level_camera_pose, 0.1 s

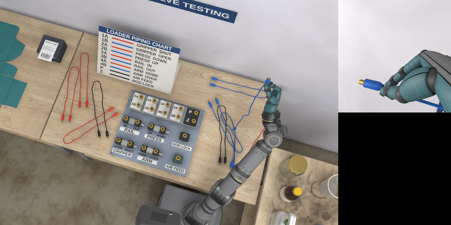R 355 1233 476, -59 -72 36, 53 0 85, 0, tips 16 31 105, 15 44 106, 5 38 52. Base. Camera 1957, 2 96 29, 100 -2 0
R589808369441428536553500585000t500500500i500500500m500500500 B500500500

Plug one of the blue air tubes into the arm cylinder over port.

Rt498512496i501489496
